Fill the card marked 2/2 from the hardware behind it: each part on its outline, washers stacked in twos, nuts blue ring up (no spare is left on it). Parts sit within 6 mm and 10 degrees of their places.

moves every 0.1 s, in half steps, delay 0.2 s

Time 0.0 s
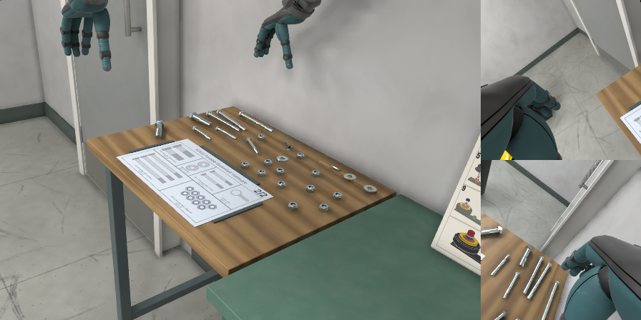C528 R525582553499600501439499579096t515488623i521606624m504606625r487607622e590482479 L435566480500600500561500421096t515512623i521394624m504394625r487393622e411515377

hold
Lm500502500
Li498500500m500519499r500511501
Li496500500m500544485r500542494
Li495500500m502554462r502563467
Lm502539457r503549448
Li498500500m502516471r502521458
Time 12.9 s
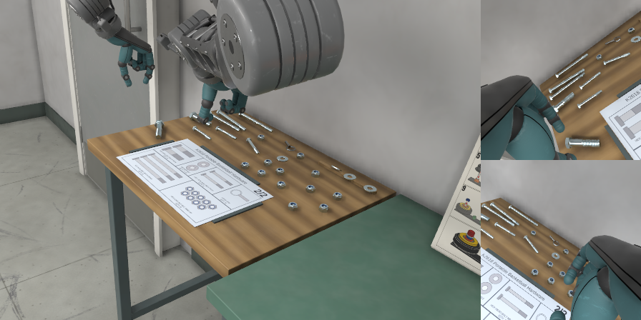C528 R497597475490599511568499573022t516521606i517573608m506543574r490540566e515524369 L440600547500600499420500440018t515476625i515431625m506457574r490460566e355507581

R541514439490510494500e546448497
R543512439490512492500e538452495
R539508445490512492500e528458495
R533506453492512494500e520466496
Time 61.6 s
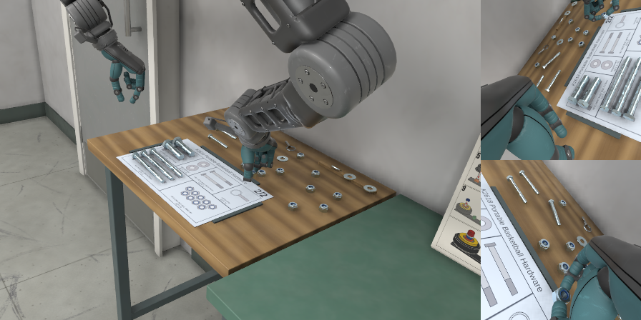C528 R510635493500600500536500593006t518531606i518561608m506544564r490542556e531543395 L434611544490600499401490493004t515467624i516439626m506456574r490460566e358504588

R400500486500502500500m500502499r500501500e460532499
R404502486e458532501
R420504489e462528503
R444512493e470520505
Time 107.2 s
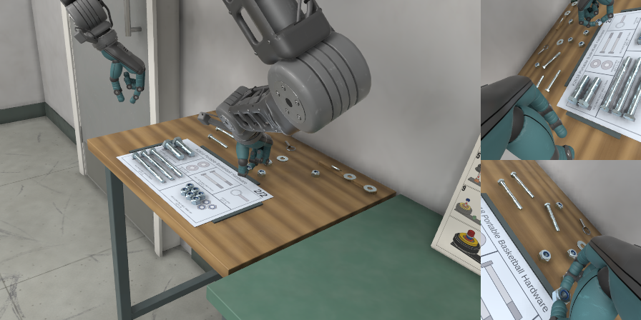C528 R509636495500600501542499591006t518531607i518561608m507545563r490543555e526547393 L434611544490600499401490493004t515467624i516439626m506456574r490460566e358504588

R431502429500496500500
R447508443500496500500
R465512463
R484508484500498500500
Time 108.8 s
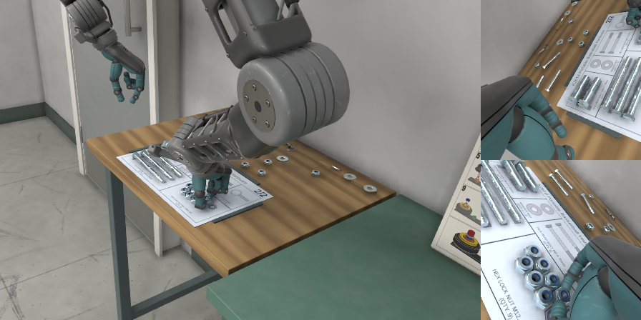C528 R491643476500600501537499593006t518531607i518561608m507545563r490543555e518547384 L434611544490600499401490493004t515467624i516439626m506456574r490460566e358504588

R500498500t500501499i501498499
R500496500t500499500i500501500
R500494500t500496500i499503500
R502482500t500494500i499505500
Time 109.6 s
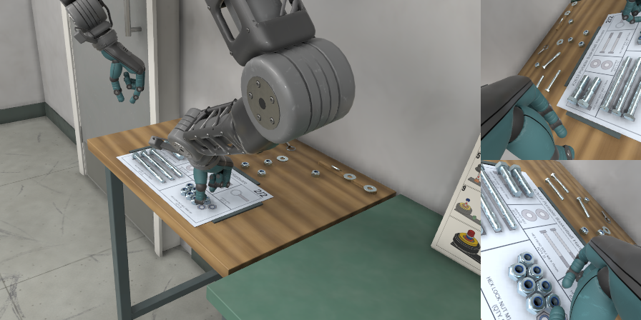C528 R494638477500600501540499592017t517524607i517569607m507543567r490541560e520545383 L434611544490600499401490493004t515467624i516439626m506456574r490460566e358504588

R587496544502518500500r500500504e525500528
R591500546502520498500r500500503e521504530
R589500546502520498500m500500501
R591498544500520498500
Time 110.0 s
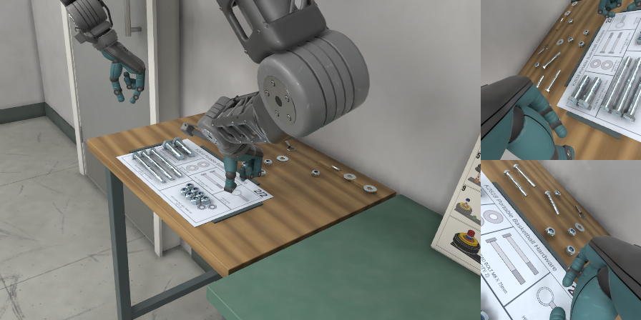C528 R512636486501600502552498585017t517524607i517569608m507543573r490540565e524545388 L434611544490600499401490493004t515467624i516439626m506456574r490460566e358504588

R591498544500520498500
R591500546502520498500
R589500544502520500500e517506542
R587500544502518500500e519504546
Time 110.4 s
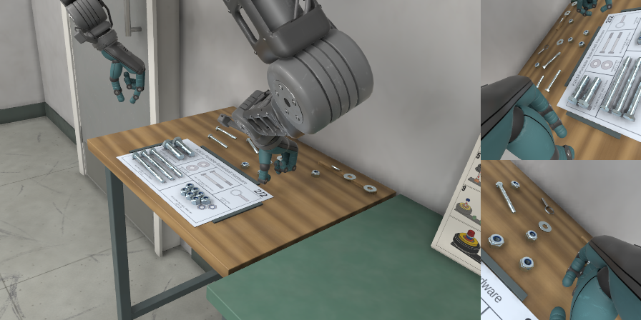C528 R532636496502600502565497576017t517524606i517569608m507543574r490540566e527547395 L434611544490600499401490493004t515467624i516439626m506456574r490460566e358504588

R585498540502518498500e515504544
R565498533502514498500
R546500523500510498500
R524500512500506498500
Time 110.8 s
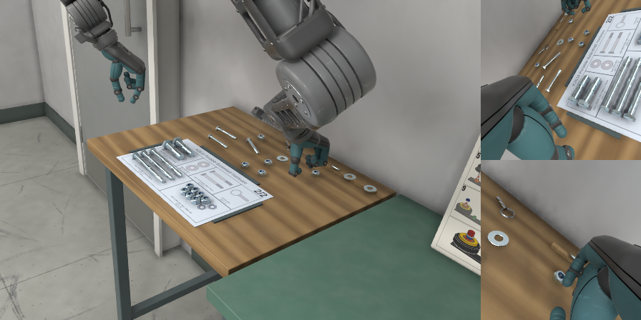C528 R549636505502600504574496567017t517524606i517569608m507543574r490540566e531547405 L434611544490600499401490493004t515467624i516439626m506456574r490460566e358504588

hold
hold
R500502498
R502502502
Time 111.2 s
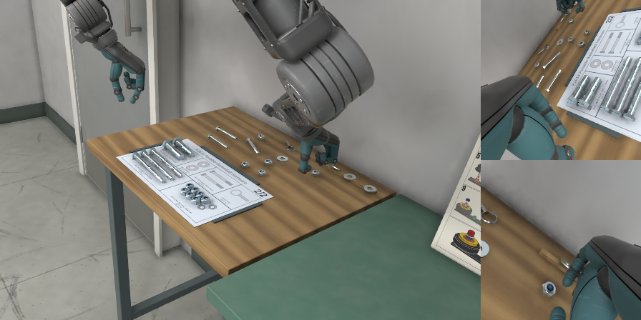C528 R552636506503600504575495565017t517524606i517569608m507543574r490540566e531548406 L434611544490600499401490493004t515467624i516439626m506456574r490460566e358504588

R504506510498500502500
R508512520498500504500
R512524526496500504500
R510534524496500504500
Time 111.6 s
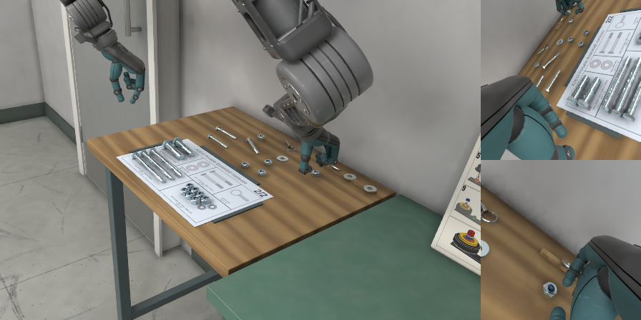C528 R553637509502600503576497565017t517524606i517569608m507543574r490540566e531548409 L434611544490600499401490493004t515467624i516439626m506456574r490460566e358504588

R506532514
R502524504
R500512498
hold
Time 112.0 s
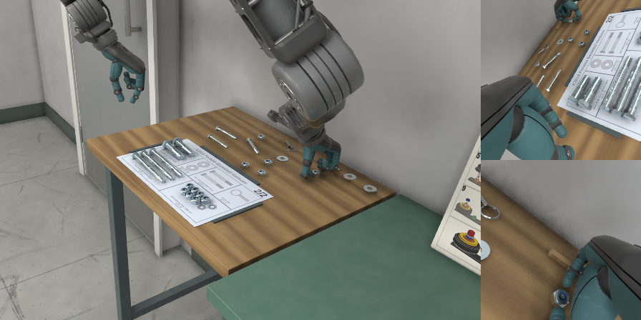C528 R555644512500600501576500565017t517524606i517569608m507543574r490540566e529551415 L434611544490600499401490493004t515467624i516439626m506456574r490460566e358504588

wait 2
Rt500505500i500495500
hold
Ri500495500
R500502500t500502500i500495500
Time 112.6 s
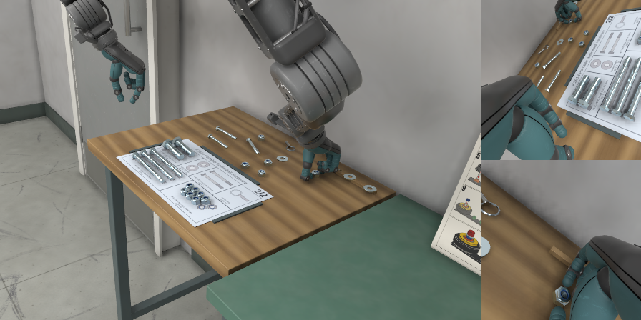C528 R555644512500600501576499565013t517527607i517566608m507543574r490540566e529551415 L434611544490600499401490493004t515467624i516439626m506456574r490460566e358504588

Rt500502500
Rt500502500i500495500
Rt500500499i500499499
Rt501502498i501498498m500500499r500500499
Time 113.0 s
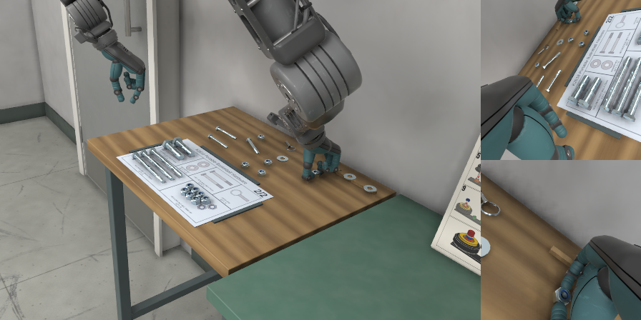C528 R555644512500600501576499565007t517530607i518561608m507543574r490540566e529551416 L434611544490600499401490493004t515467624i516439626m506456574r490460566e358504588

Rt501505497i501496497m500500497r500500497
hold
R500492500t500505498i501494498m500500497r500500497
R500480500m500500497r500500497
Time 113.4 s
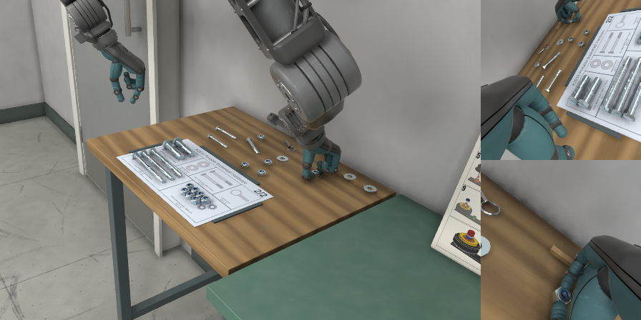C528 R555644512500600501576499565006t518531606i518561607m507543572r490540564e529551416 L434611544490600499401490493004t515467624i516439626m506456574r490460566e358504588

R488468492500502500500i501493498m500500497
R468462479500508500500m500500497r500500497e503492468
R441470463498516500500e493498458
R423486451498520500500i501493497m500500497r500501497e475508456
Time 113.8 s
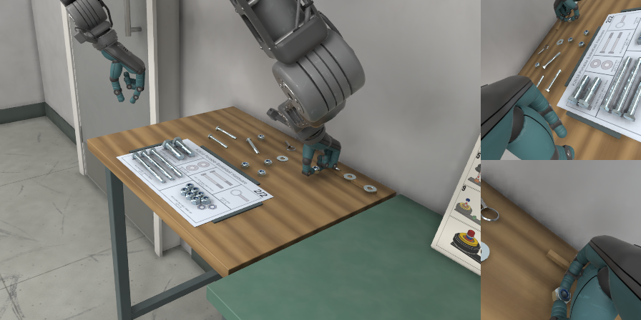C528 R553639510500600501577499564006t518531606i518561608m507543568r490540560e530549411 L434611544490600499401490493004t515467624i516439626m506456574r490460566e358504588

R413498446500520502500e463514455
R411500444500522500500e461514459
R413500446500522500500m500501498r500501499e461514463
R413500448500520500500e459514467
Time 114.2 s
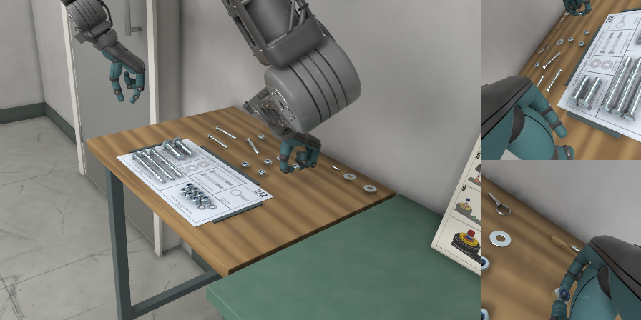C528 R536636500499600501585500553006t518531606i518561608m507543565r490541557e523552401 L434611544490600499401490493004t515467624i516439626m506456574r490460566e358504588

R411500446500520500500e457512469
R411500444500522500500m500501499r500501499e455512471
R413500444500522500500e453512473
R413502446498522500500e452512475
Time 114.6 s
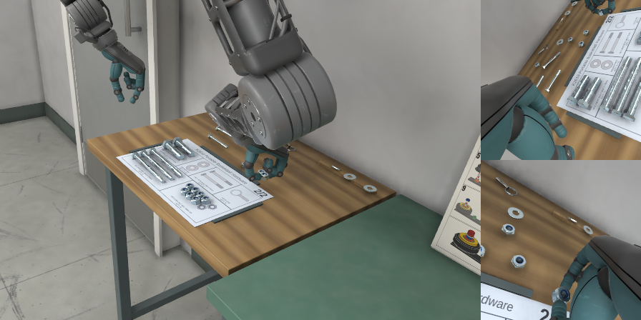C528 R517636488500600501592500538006t518531606i518561608m507544563r490542556e514554394 L434611544490600499401490493004t515467624i516439626m506456574r490460566e358504588

R413502446498520500500e452510479
R415500448500520500500e452508479
R427504455500518500500e456508485
R447510469500514500500
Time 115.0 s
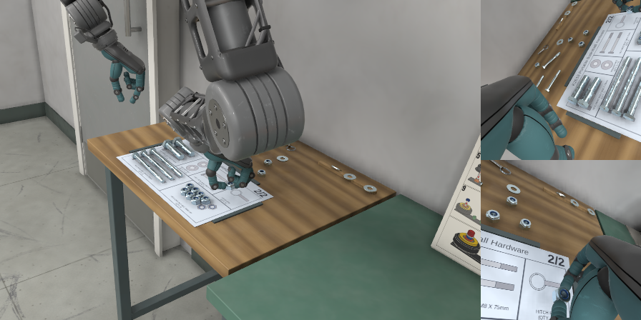C528 R498636476500600501597500523007t518531606i518561608m507545562r490543556e504556389 L434611544490600499401490493004t515467624i516439626m506456574r490460566e358504588

R472512483500508500500
hold
hold
hold
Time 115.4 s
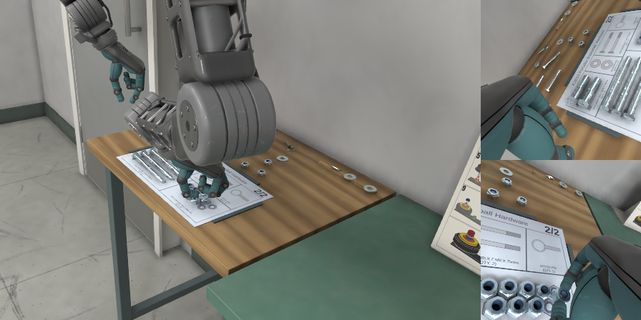C528 R488638470500600501599500514007t518531606i518561608m507545562r490543556e499557388 L434611544490600499401490493004t515467624i516439626m506456574r490460566e358504588

R500500500
R500502500
R498512500t499504498i501493496
R498522500
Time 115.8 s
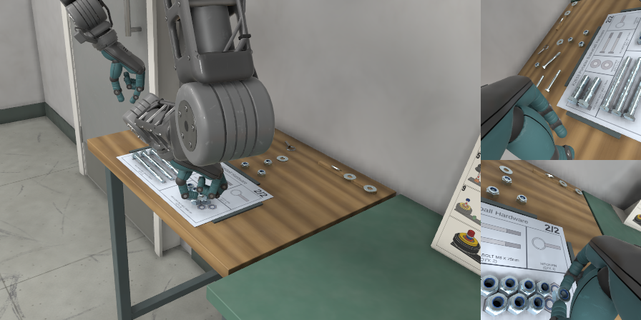C528 R488638469500600501599500514007t518531606i518561608m507545562r490543556e499557388 L434611544490600499401490493004t515467624i516439626m506456574r490460566e358504588

R498524500
R500522500
hold
R500504500
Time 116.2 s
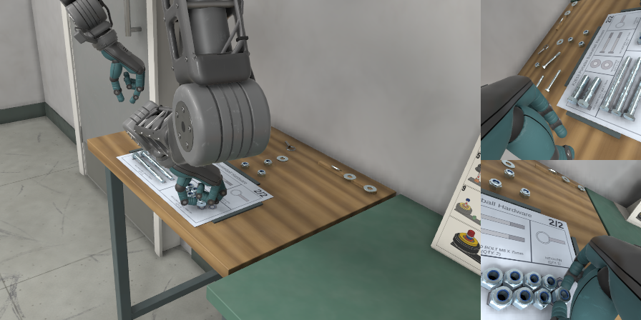C528 R488643469500600501599500514007t518531606i518561608m507545562r490543556e497558389 L434611544490600499401490493004t515467624i516439626m506456574r490460566e358504588

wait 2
Rt500503499i501495498
R500498500t500501499i500498499
R500496500t500499500i500501500
R500494500t500496501i500503500
R500482502t500494501i500505500
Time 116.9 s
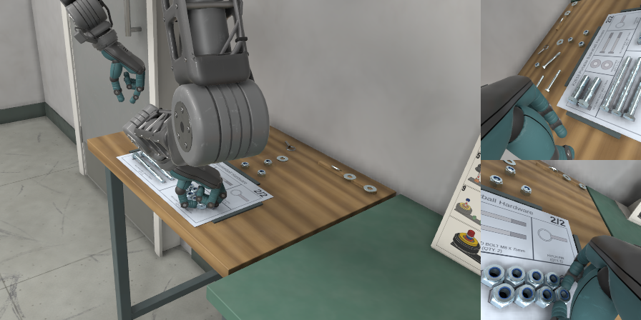C528 R488643470500600501599500514007t518531606i518562608m507545562r490543556e497558389 L434611544490600499401490493004t515467624i516439626m506456574r490460566e358504588

R504470508500498500500t499494500i499507500m500499505r500498504
R515468534500488500500t499497499i499505500m500498507r500497506e522500512
R527474564500476500500t500499499m500499508r500498508
R536484585500468500500m499500506
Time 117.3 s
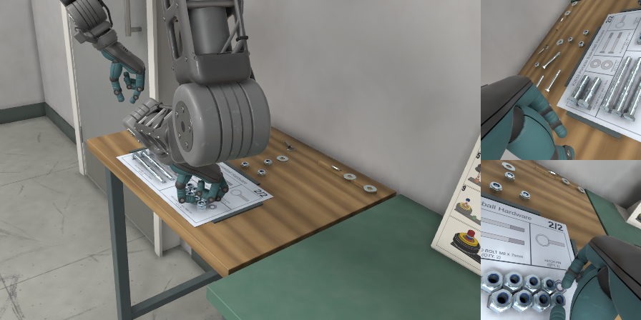C528 R488639471500600501599500516016t517525607i517568608m507544565r490541558e500558389 L434611544490600499401490493004t515467624i516439626m506456574r490460566e358504588

R538494591500466500500m499500504r500500504
R540500593500464500500m500500503e537508555
R542500595500464500500e541504559
R540500595500466500500e539500561
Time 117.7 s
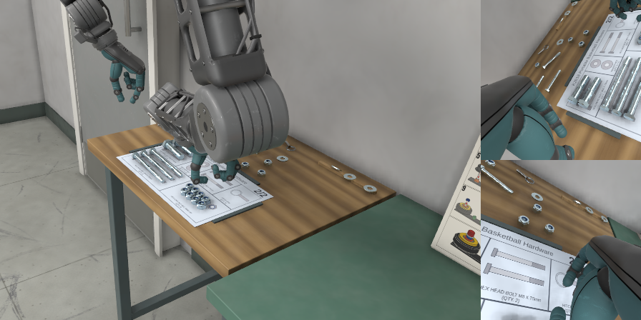C528 R497636492500600500591500542017t517524606i517570608m506543573r490540565e507560399 L433611544490600499401490493004t515467624i516439626m506456574r490460566e358504588

R538500595500466500500
R540500595500464500500
R542498595502464502500
R542498593502466502500e537488565
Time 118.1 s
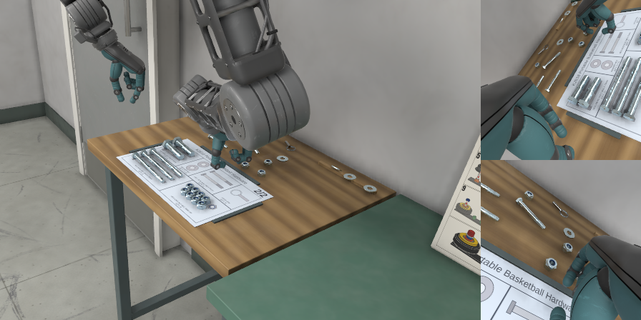C528 R504636510500600500579500562017t517524606i517570608m506543574r490540566e514560413 L434611544490600499401490493004t515467624i516439626m506456574r490460566e358504588

R540500593500466500500e535484571
R540498595500466500500e531480575
R540498593502466500500e527476578
R540500591502466500500
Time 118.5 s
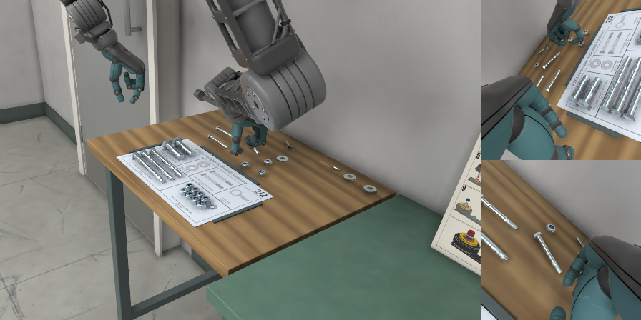C528 R514636534500600500557500582017t517524606i517570608m506543574r490540566e522557429 L434611544490600499401490493004t515467624i516439626m506456574r490460566e358504588

R538500585500468500500
R529498569500474500500
R521498550500482500500
R510500524500490500500
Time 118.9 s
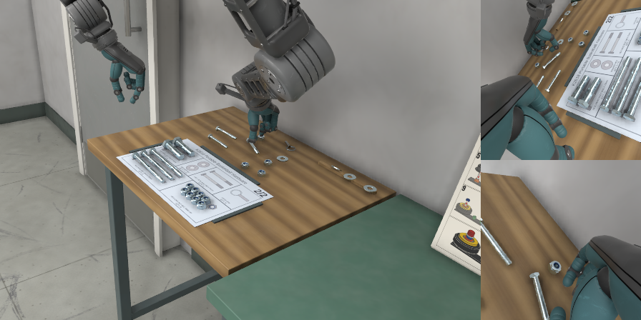C528 R522635552500600500536500593017t517524606i517570608m506543574r490540566e525551446 L434611544490600499401490493004t515467624i516439626m506456574r490460566e358504588

hold
hold
hold
R498508510
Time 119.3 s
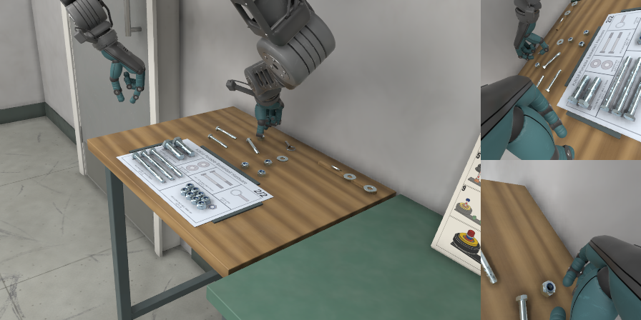C528 R524635555500600500532500595017t517524606i517570608m506543574r490540566e526549449 L434611544490600499401490493004t515467624i516439626m506456574r490460566e358504588

R498516522500502500500
R497526528
R496532526500504500500
R498532514
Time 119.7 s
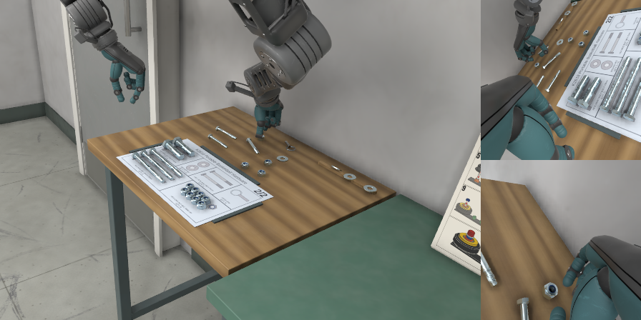C528 R523638558500600500533500594017t517524606i517570608m506543574r490540566e522550454 L434611544490600499401490493004t515467624i516439626m506456574r490460566e358504588

R498524504
R502512500
hold
hold
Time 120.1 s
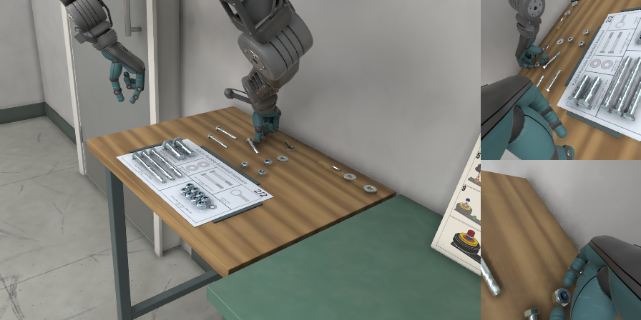C528 R523644561500600500534500594017t517524606i517569608m506543574r490540566e517550459 L434611544490600499401490493004t515467624i516439626m506456574r490460566e358504588

hold
Rt500505500i500495500
hold
Ri500495500
Rt500502500i500495500
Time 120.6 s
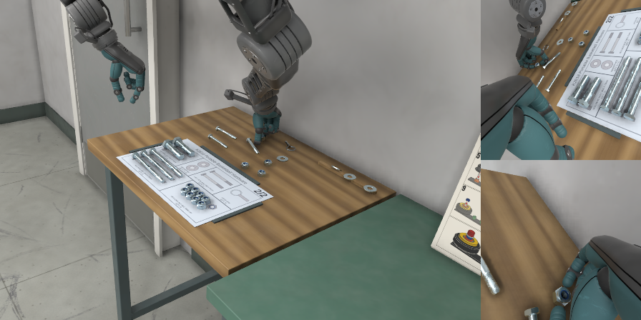C528 R523644561500600500534500594011t517528606i517566607m506543574r490540566e517550459 L434611544490600499401490493004t515467624i516439626m506456574r490460566e358504588

hold
Rt500502500i500495500
Rt500499500i500499500
Rt500502499i500498499m500500499r500500499
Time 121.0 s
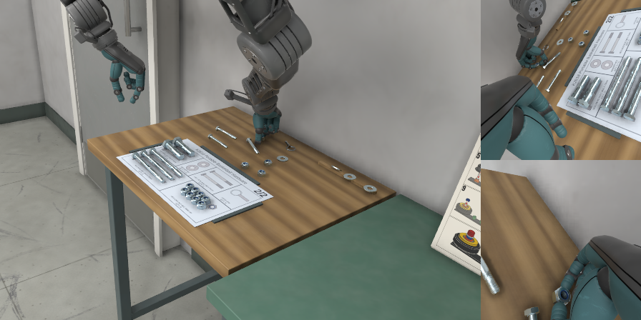C528 R523644561500600500534500594007t517530607i518561608m506543574r490540566e517550459 L434611544490600499401490493004t515467624i516439626m506456574r490460566e358504588

Rt501505497i501496497m500500497r500500497
hold
R498494500t501506498i501493498m500500497r500500497
R498478500t500505498m500500497r500500497
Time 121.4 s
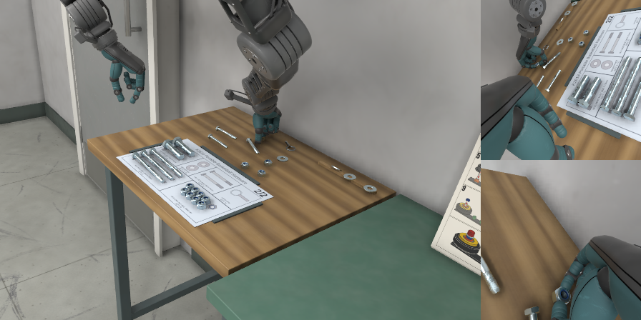C528 R523644561500600500534500594006t518531606i518561607m507544571r490540563e517550459 L434611544490600499401490493004t515467624i516439626m506456574r490460566e358504588

R496468484i501493497m500500497e531496469
R489464456m500500497r500500497
R479472428
R468488409500500502500m500500497r500501497
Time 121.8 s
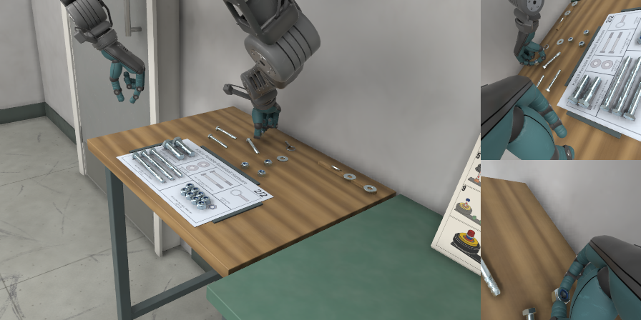C528 R522638557500600501534500594006t518531606i518561608m507544568r490540560e523550452 L434611544490600499401490493004t515467624i516439626m506456574r490460566e358504588

R464498399
R466500397500502500500m500500497
R466500397m500501498r500501499e508502408
R466502399
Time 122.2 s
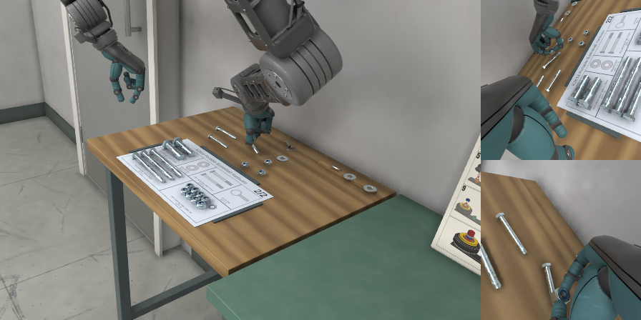C528 R515636536500600501535499594006t518531606i518561608m507544565r490541557e527553430 L434611544490600499401490493004t515467624i516439626m506456574r490460566e358504588

R468502399
R466500397500502502500m500501499r500502499
R466500397
R468500399e492480418
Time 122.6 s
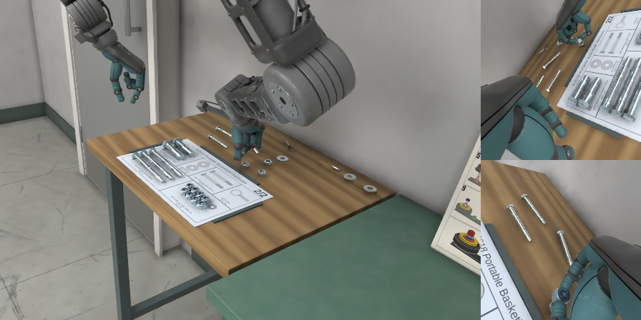C528 R507636510499600501536499593007t518531606i518561608m507545563r490543556e526552410 L434611544490600499401490493004t515467624i516439626m506456574r490460566e358504588

R466500399e493476424
R466500399498502500500e489474424
R466502399e485472426
R468502403e485468430
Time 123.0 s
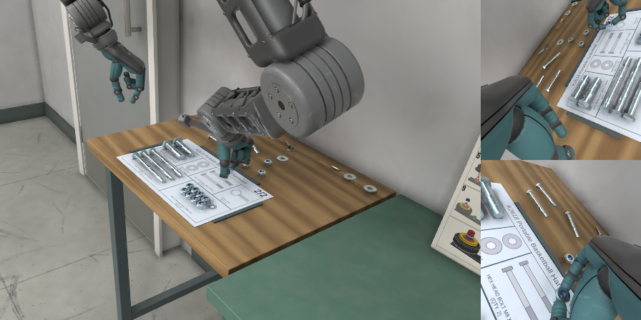C528 R499636488500600500537500593007t518531606i518561608m507545563r490544555e524547392 L434611544490600499401490493004t515467624i516439626m506456574r490460566e358504588

R472504416e487470444
R481510438e489480464
R489512466e492490480
R496508486e496498494
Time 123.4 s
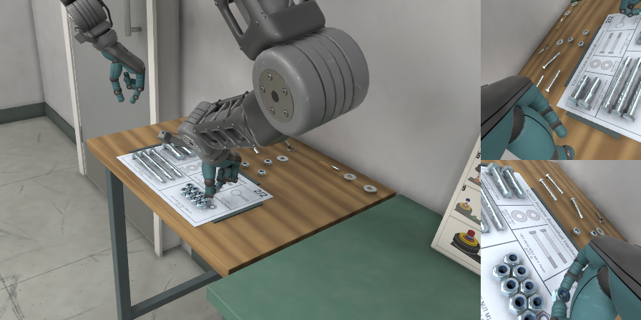C528 R495637473500600500537500593007t518531606i518561608m507545563r490544555e521541380 L434611544490600499401490493004t515467624i516439626m506456574r490460566e358504588

hold
hold
hold
R500510502
R502522502
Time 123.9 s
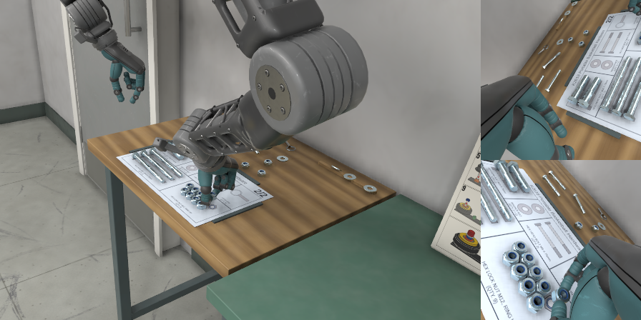C528 R494638471500600500537500593007t518531606i518561608m507545563r490544555e521541379 L434611544490600499401490493004t515467624i516439626m506456574r490460566e358504588

R502526500
R502522498
R500512500
hold
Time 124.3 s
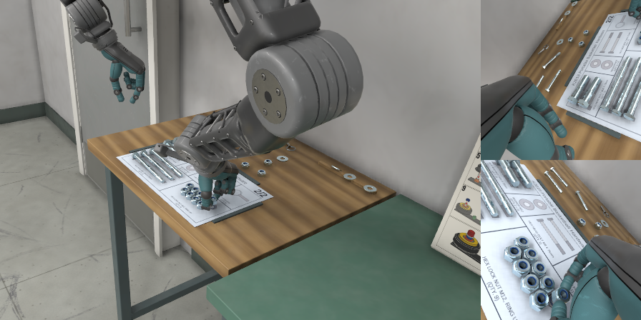C528 R494642471500600500537500593007t518531606i518561608m507545563r490544555e520543380 L434611544490600499401490493004t515467624i516439626m506456574r490460566e358504588

hold
hold
Rt500502499i501496498
Rt500501500i500499500
R500498500t500498500i500502500
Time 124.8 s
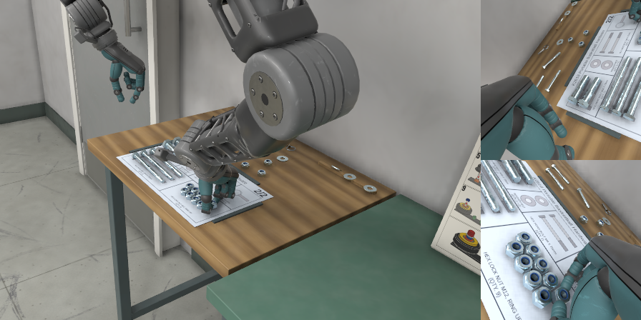C528 R494643471500600500537500593007t518531606i518561608m507545563r490544555e519543381 L434611544490600499401490493004t515467624i516439626m506456574r490460566e358504588

R500494500t500495500i500504500
R500480500t499489499i499511499m500499503r500499502
R504468506t498489500i498512499m500499506r500497506
R525470530t499494500m500500506r500497506
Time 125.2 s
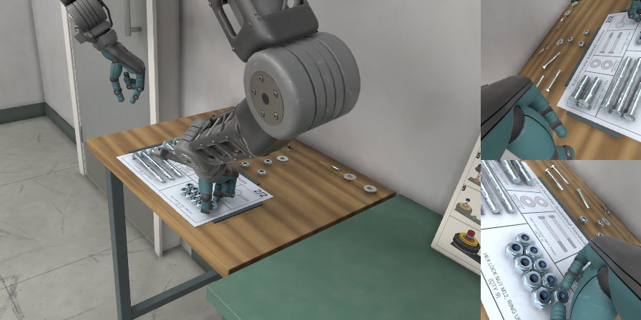C528 R494641471500600500537500593015t518525606i518567608m507545563r490543556e520542380 L434611544490600499401490493004t515467624i516439626m506456574r490460566e358504588

R545476555i499503500m500500506r500498506e527502530
R555484573m500499505r500500505e531510545
R561494579m500499504e529514553
R562500581r500500502e527514558
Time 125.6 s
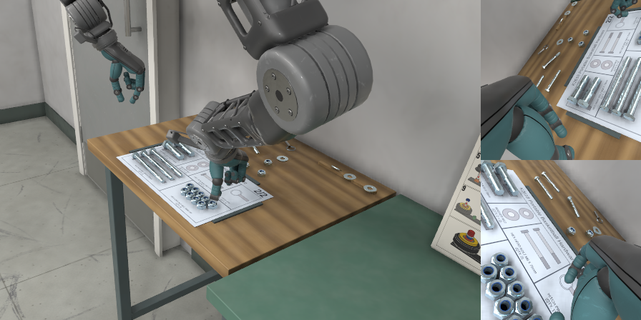C528 R502636481500600500537500593025t517519606i516575608m507544572r490540564e525542385 L434611544490600499401490493004t515467624i516439626m506456574r490460566e358504588

R564500583e525512562
R564500581m500500501e525510564
R564498581e523506566
R564498581e523504568
